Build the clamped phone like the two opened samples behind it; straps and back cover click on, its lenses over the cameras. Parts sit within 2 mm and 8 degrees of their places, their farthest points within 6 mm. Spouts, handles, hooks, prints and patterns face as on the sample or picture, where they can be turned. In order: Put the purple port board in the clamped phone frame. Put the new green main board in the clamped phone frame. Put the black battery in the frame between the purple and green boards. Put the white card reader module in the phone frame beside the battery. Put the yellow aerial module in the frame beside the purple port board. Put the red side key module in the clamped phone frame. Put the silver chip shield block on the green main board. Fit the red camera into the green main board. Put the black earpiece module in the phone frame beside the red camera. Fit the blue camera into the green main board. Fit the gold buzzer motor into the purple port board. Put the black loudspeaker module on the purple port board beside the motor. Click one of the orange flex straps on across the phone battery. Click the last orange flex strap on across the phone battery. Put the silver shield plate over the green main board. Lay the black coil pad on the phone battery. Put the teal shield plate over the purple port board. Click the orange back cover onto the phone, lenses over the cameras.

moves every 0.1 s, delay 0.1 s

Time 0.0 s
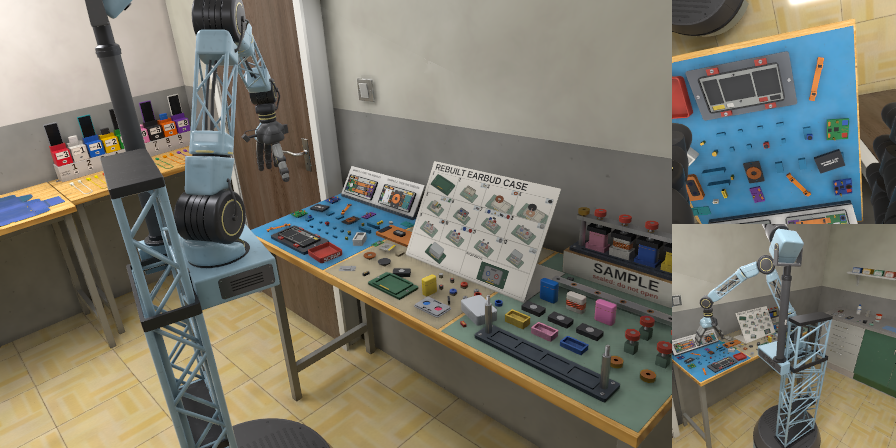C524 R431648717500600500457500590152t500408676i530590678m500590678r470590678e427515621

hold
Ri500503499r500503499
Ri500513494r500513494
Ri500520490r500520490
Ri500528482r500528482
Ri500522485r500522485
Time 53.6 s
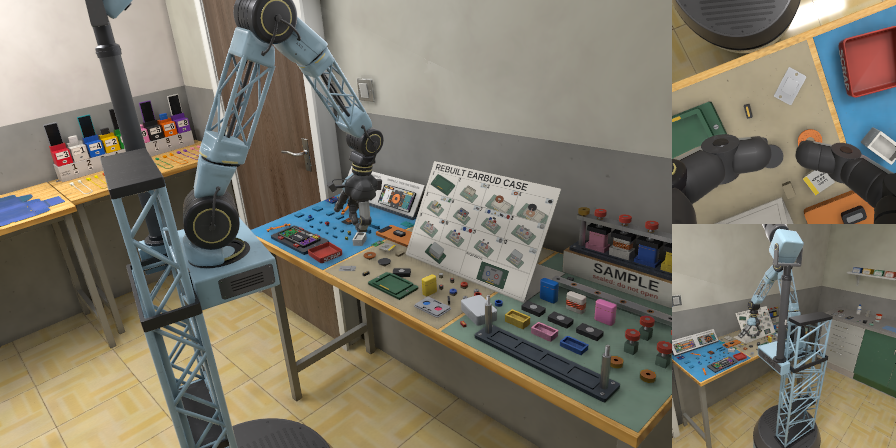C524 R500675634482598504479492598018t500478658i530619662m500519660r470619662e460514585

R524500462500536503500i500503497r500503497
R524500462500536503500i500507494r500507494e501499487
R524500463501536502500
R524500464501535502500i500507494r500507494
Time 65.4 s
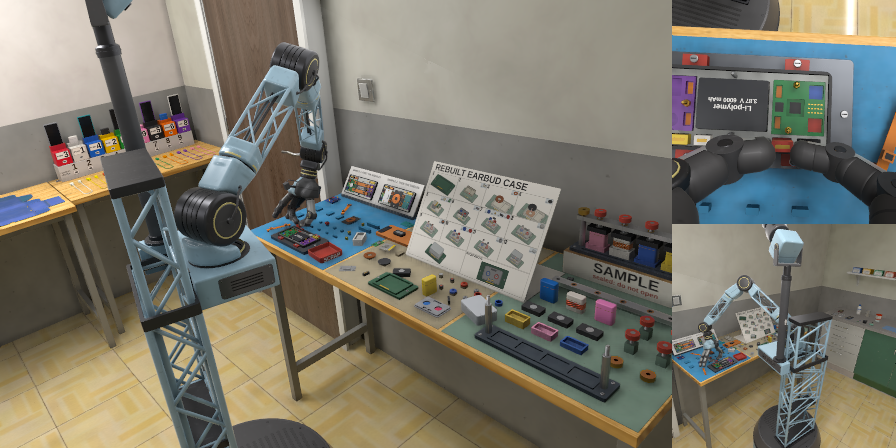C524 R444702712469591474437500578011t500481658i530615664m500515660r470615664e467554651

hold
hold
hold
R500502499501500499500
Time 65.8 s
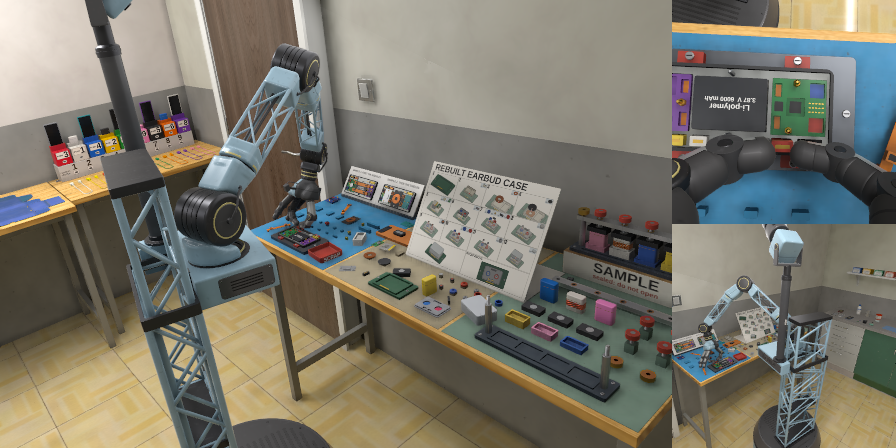C524 R443703712469592474437500578011t500481658i530615664m500515660r470615664e467555651

R499504499501500498500
R499504499501501498500
R500504500
R502504500
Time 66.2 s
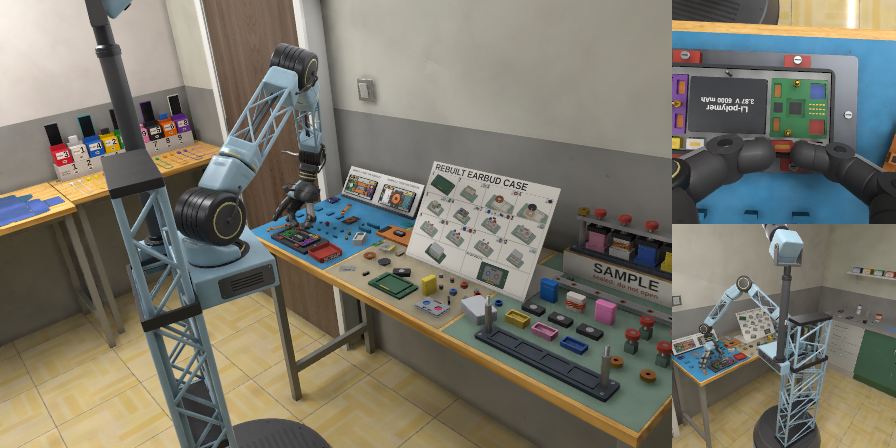C524 R443705712470592476438501578011t500481658i530615664m500515660r470615664e466554652

R501503500
R500502500
R500501500
hold
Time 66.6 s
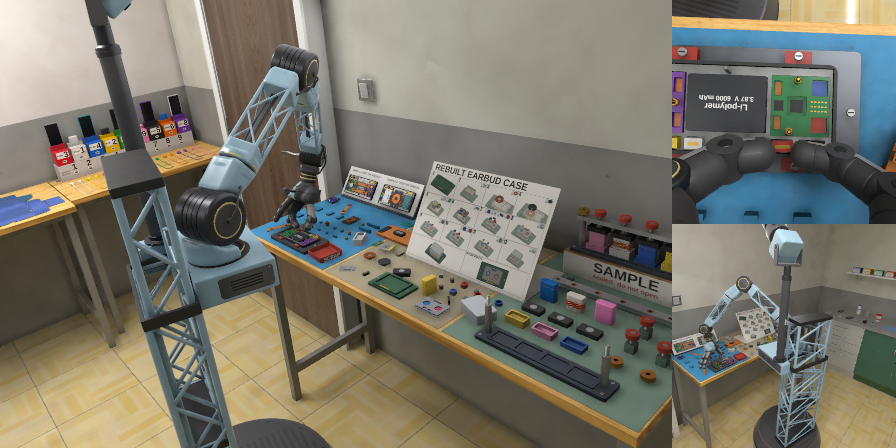C524 R444706712471592476438501578011t500481658i530615664m500515660r470615664e466555652

hold
Rt500501500m500499500
Rt500500501m500499500
Rt500499500m500501500
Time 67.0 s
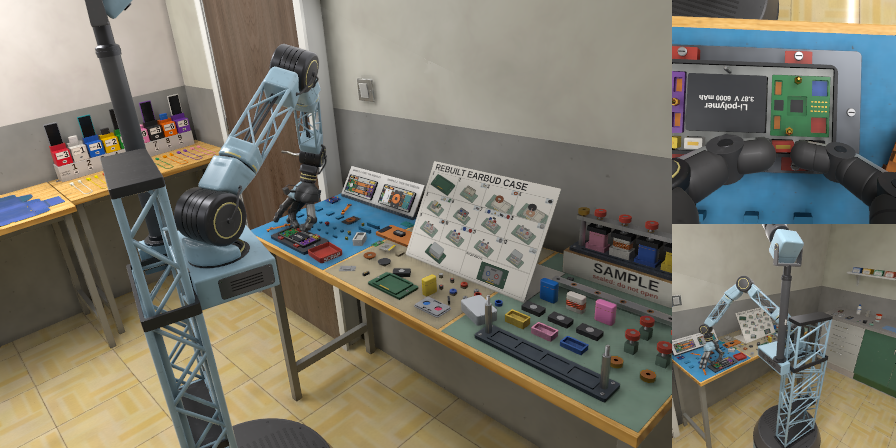C524 R444706712471592476438501578011t500481658i530615664m500515660r470615664e466555652

hold
Rt500498500m500502500
Rt500497500m500502500
Rm500502500
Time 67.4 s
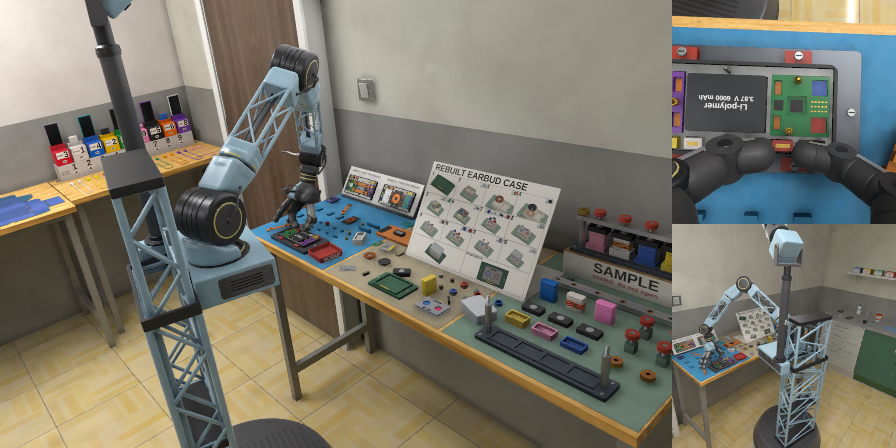C524 R444706712471592476438501578012t500481657i530615664m500516660r470615664e466555652

Rt500497501
R500498500t500495501m500503500
R501495500t500494501m500505500
R505487499501499499500i500501499r500501499
R513476499501498499500t500499500i500505496m500502500r500505496
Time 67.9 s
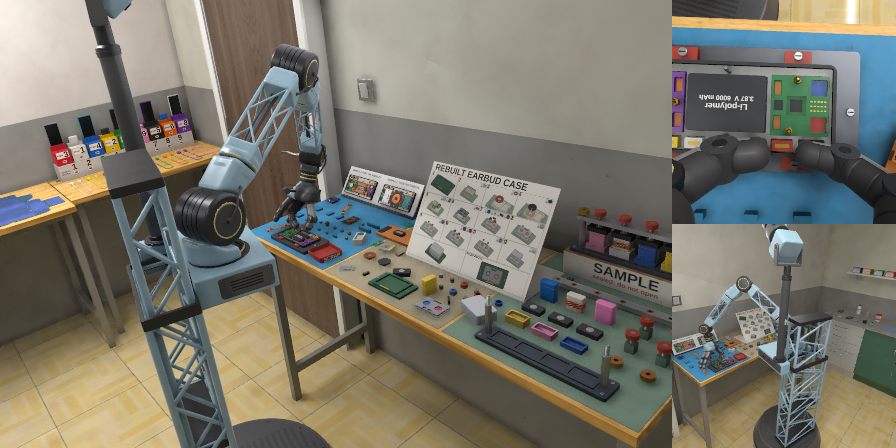C524 R444705712471592476438501578020t500476658i530615664m500520660r470615664e466555652

R527473499502495498500t500501500i500507495r500507495e499483485
R544478499503493497500i500507495r500507495e505488485
R558488499504491497500i500505496r500505496e513495486
R565494499505490497500
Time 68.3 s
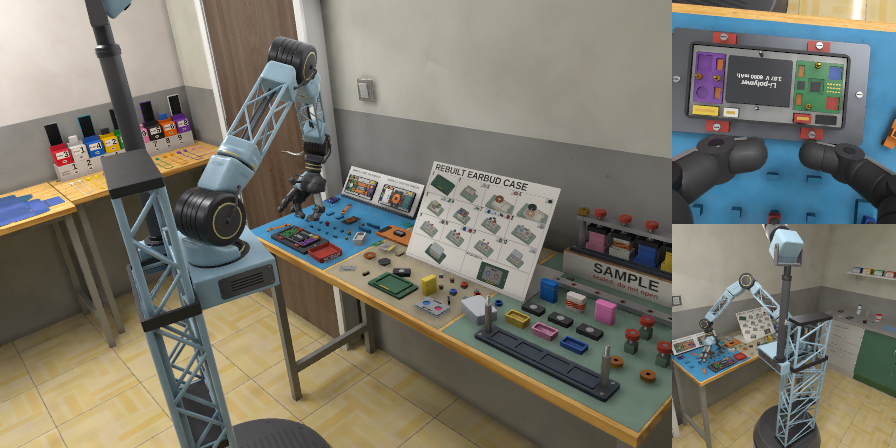C524 R454696712475594477433500574023t500475658i530622659m500522660r470622659e467549646

R567499498505489496500
R566500498506489496500i500501499r500501499
R567500498506489496500
R568500498506490496500
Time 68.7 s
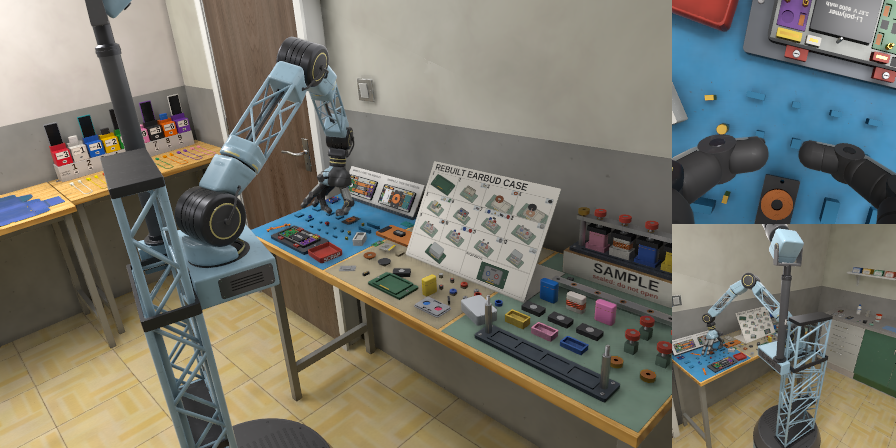C524 R480695712482596481423498564023t500476658i530624657m500522660r470624657e475550641

R567500498506490496500
R567500498506489497500
R567500498506489497500
R567500498507490497500
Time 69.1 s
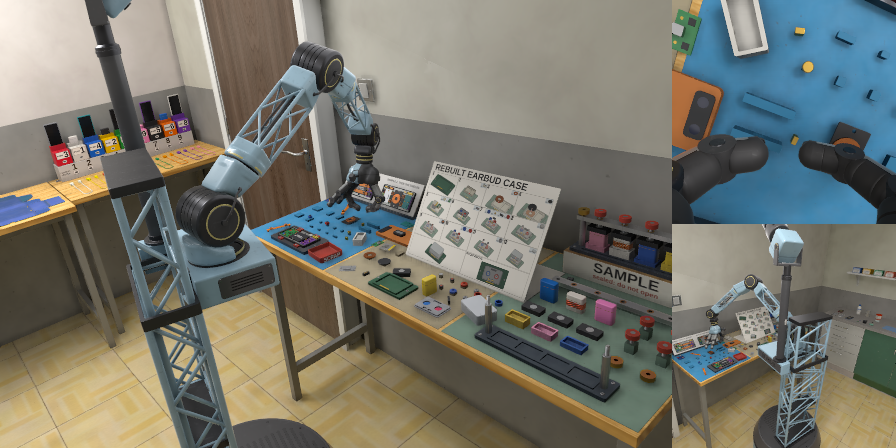C524 R504695712487598486415497553023t500476658i530624657m500522660r470624657e485555636

R567500498507490497500
R567500498507489498500
R566504498507489498500
R563510498507490498500
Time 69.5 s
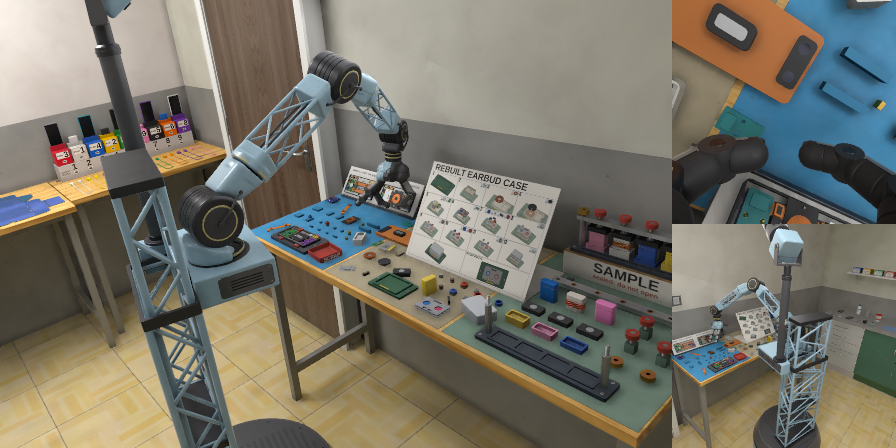C524 R535695711492599494407495537023t500476658i530624657m500522660r470624657e496562630

R552517498506492498500
R538524499504495499500
R521523500502497499500
R508517501
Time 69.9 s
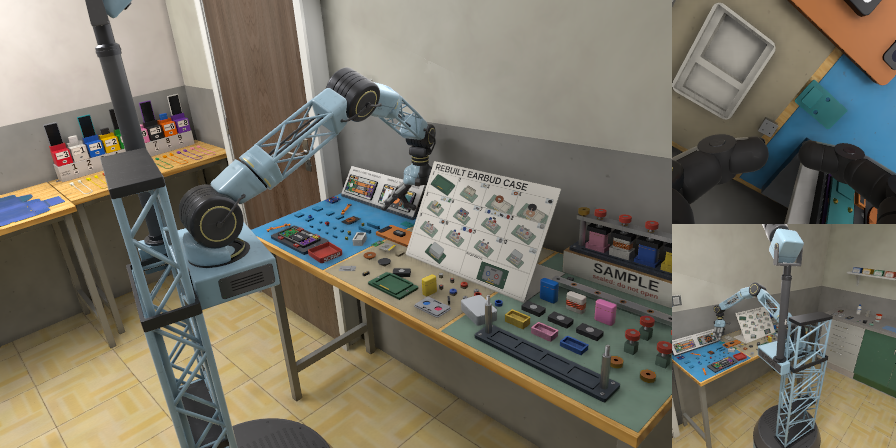C524 R557701711493600500404493526023t500476658i530624657m500522660r470624657e506575626

R501508501
R499502500501500499500
R500500500
hold
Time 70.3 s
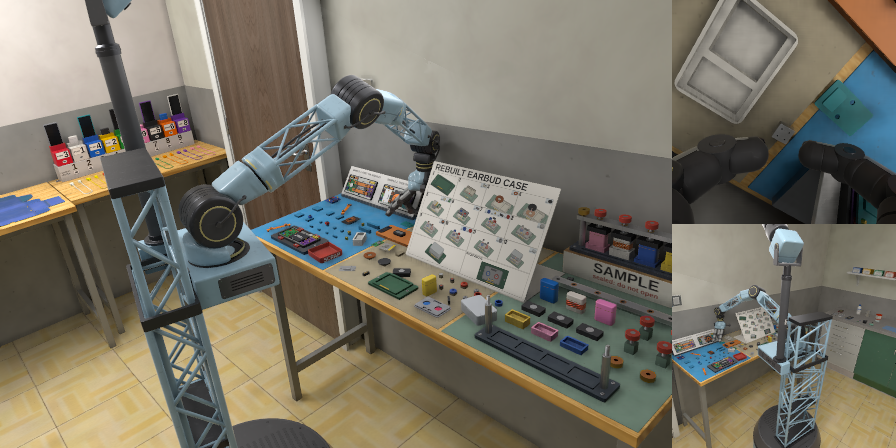C524 R559705711494600501403494525023t500476658i530624657m500522660r470624657e508579627

hold
R499504500
R500508500
R500510500500500501500
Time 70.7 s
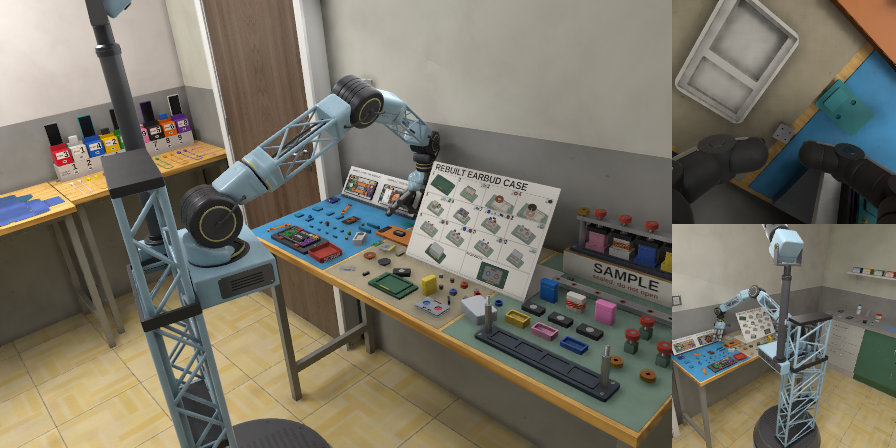C524 R559706711494600502403494525023t500476658i530624657m500522660r470624657e508578627

R500510500
R500507500
R500505500
R500503500
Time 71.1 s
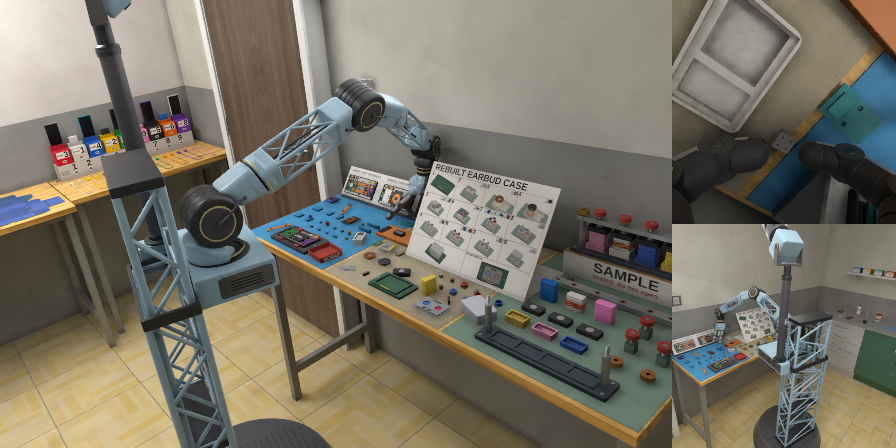C524 R559710711493600502403493525023t500476658i530624657m500522660r470624657e509581627

hold
hold
Rt500502500m500498500
Rt500505500m500495500
Rm500495500
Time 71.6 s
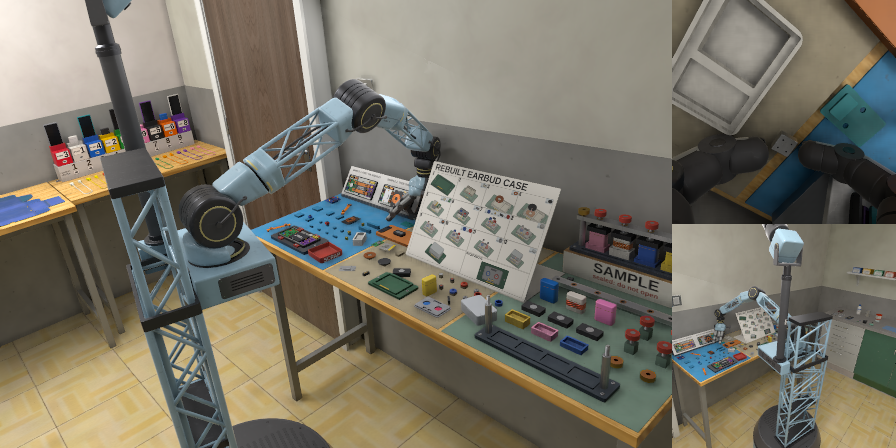C524 R559710711493600502403493525021t500476658i530624657m500521660r470624657e509582627

Rt500504500m500495500
Rt500504500m500495500
Rm500495500
Rt500503500m500495500
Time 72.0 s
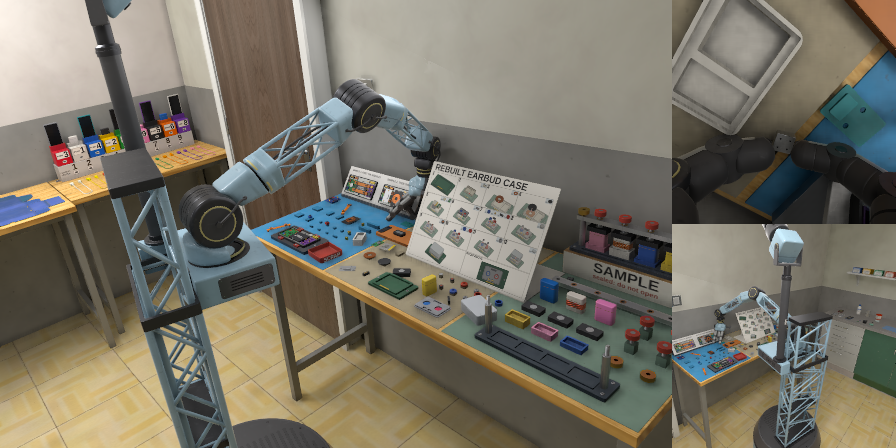C524 R559710711493600502403493525011t500481658i530624657m500515660r470624657e509582627

Rt500504500m500495500
Rt500500499i500499501m500498498r500499501
Ri500496504r500496504
Ri500494505r500494505
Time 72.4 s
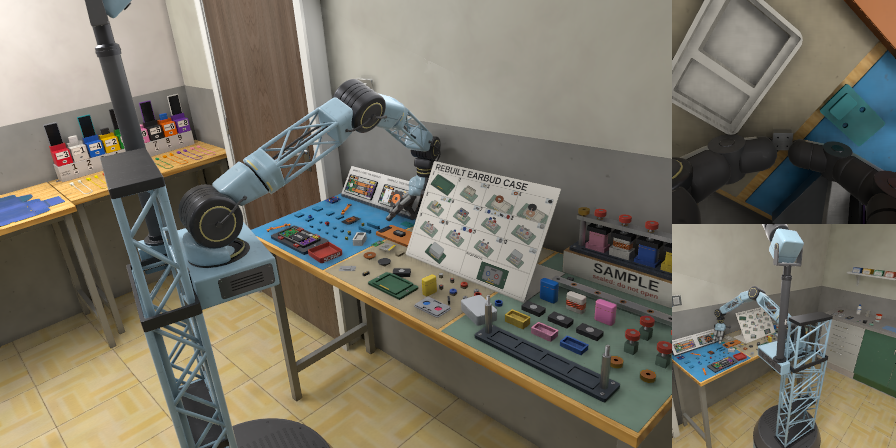C524 R559710711493600502403493525008t500482659i530624657m500513661r470624657e509582627

Ri500494505m500498499r500494505
Rt500502499i500497502r500497502
Ri500497502r500497502
hold
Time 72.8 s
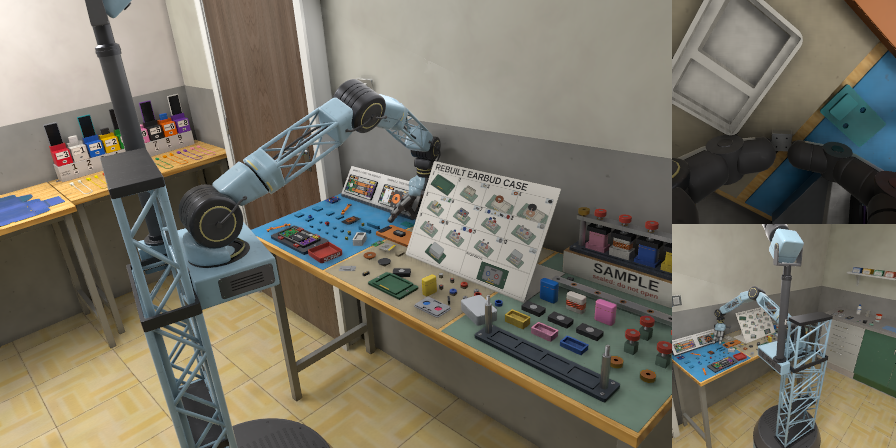C524 R559710711493600502403493525009t500481658i530618662m500513660r470618662e509582627

hold
R500497500
R499492500
R492481500500501500500
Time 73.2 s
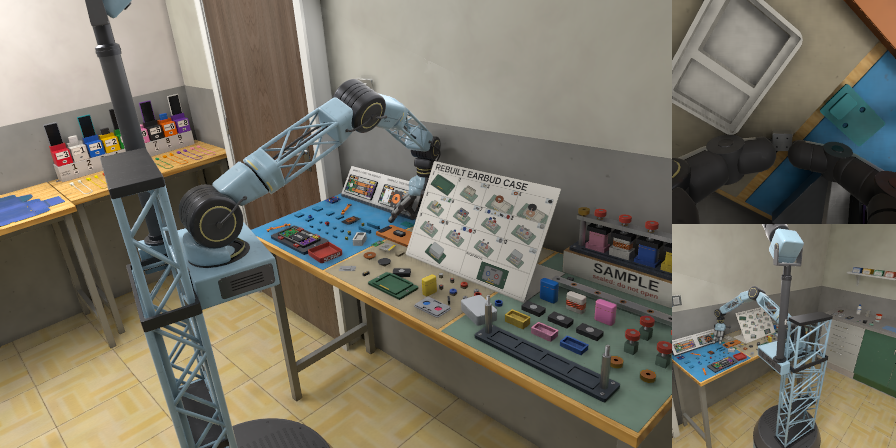C524 R559710711493600502403493525009t500481658i530616664m500513660r470616664e509582627

R482472499500503499500
R466467500500505499500
R451469500499507499500
R440480500499509499500
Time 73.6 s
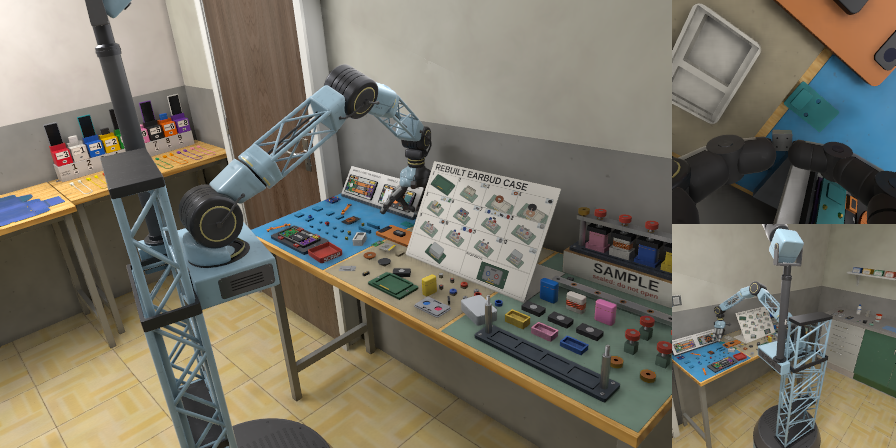C524 R552701711495600502404494528009t500481658i530616664m500513660r470616664e504571626

R436490499499509499500
R435497498499509499500
R434498499499509499500
R433499500499510499500
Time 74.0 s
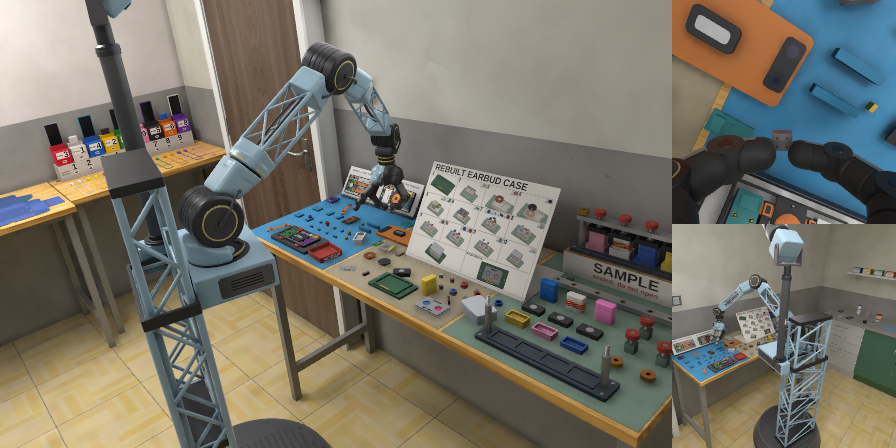C524 R524695711497600502409497541009t500481658i530616664m500513660r470616664e492554627

R434500500499510500500
R435500499499510500500
R435500499498509499500
R434499500498509499500
